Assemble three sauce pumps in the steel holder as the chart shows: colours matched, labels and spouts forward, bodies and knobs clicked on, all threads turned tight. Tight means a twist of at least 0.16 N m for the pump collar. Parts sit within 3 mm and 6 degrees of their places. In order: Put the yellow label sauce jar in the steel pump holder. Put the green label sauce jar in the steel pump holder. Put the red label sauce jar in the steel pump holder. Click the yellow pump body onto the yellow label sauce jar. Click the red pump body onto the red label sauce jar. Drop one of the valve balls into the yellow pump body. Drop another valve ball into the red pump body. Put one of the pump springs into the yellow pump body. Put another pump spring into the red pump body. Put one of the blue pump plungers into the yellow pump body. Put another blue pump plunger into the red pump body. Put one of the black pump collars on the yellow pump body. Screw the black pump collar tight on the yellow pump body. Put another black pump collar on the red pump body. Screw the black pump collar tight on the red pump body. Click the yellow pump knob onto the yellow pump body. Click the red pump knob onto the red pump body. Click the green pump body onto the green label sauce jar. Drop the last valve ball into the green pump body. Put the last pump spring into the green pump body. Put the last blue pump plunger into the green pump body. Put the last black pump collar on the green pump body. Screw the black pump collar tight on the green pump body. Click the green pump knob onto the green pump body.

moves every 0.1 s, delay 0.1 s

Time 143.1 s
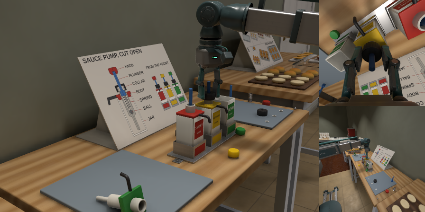C517 R532566497500600500402500481037e555512486

R500502500500567500500
R500502500500567500500
R500502500500567500500
R500502500500568500500
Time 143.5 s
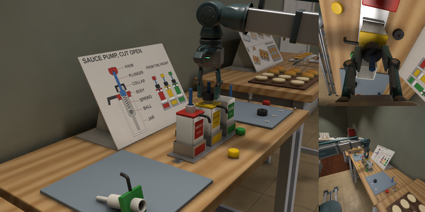C517 R532566497500600500419500559037e555512486

R500502500500564500500
R500502500500544500500
R500502500500522500500
hold
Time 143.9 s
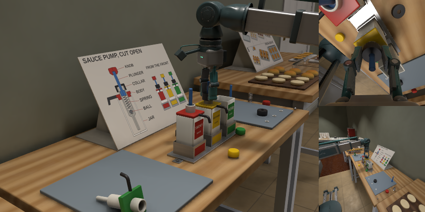C517 R532566497500600500473500596037e554512486

R500502500500502500500
hold
R500502500500501500510
R500502500500501500509
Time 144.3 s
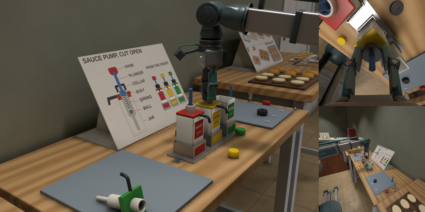C517 R532566497500600500476500597037e554512486

hold
R500500500500500500500
R500499500500496500500
R500500500500477500500
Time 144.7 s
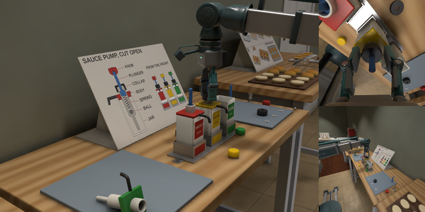C517 R532567497500600500476500597046e555513486

R500500500500455500500
R500500500500440500500
R500500500500435500500
R500500500500434500500
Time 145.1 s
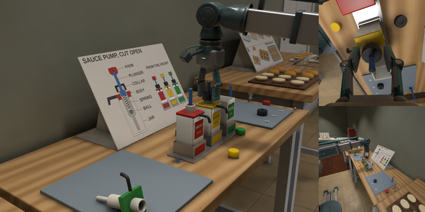C517 R532567497500600500430500571046e555513486

R500500500500434500500
R500500500500433500500
R500500500500433500500
R500500500500433500500
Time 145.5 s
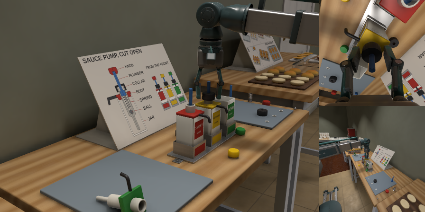C517 R532567497500600500401500487046e555513486

R500500500500434500500
R500500500500434500500
R500500500500434500500
R500500500500433500500
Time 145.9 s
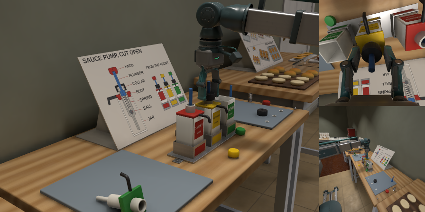C517 R532567497500600500442500418046e555513486

R500500500500433500500
R500500500500434500500
R500500500500434500500
R500500500501434500500
